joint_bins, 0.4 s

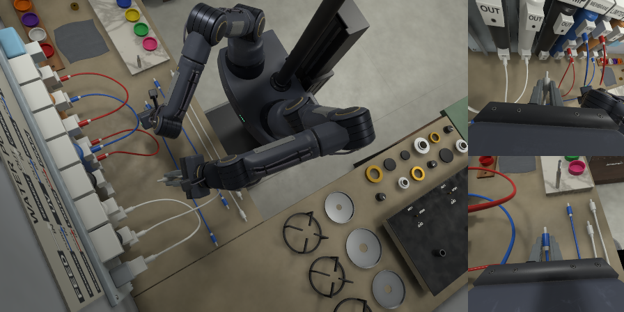R joints -34 59 -7 78 -44 83 141, 497 -93 941, -1 -65 -76, -100 1 0, 13. L joints 16 14 18 92 2 41 -15, 566 205 1139, 56 -38 -74, -25 -92 29, 13. Torso joints 522. Base. Camera 661 384 2087, -29 -16 -94, -86 48 18

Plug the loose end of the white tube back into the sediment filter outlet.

128 128 128 128 128 128 128 1 97 150 104 108 94 111 198 0 128 128 128 128
